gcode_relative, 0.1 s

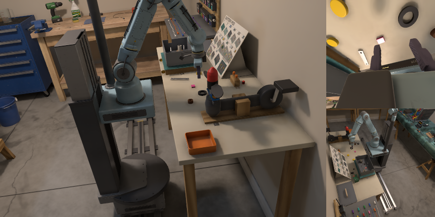R 455 46 920, 2 0 -100, -21 -98 0, 55. Base. Camera 214 -1300 1539, 1 85 -52, 99 -8 -11

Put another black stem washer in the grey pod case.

G91 G1 X3.8 Y-16.3 Z-12.1 A-0.2 B0.2 C-4.5 S55.5
